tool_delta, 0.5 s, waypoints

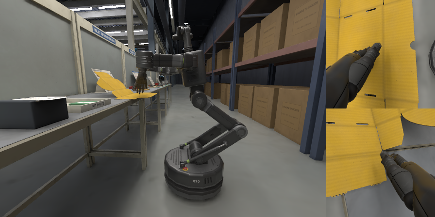R -220 67 1587, 27 94 20, -74 33 -58, 28, tips 55 104 74, 27 143 97, 6 150 106, -18 145 97, -41 124 84. L -148 71 1178, 16 91 -38, 40 -41 -82, 27, tips 55 -104 75, 26 -141 100, 2 -151 104, -18 -145 97, -40 -123 85. Base. Camera 938, 0 18 98, 100 2 0

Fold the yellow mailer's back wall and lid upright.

R444512507472494480501t501500500i500500500m499502497r500500500l500500500 L460506491501502501501t500500500i500497496m501498498r500500500l500500501
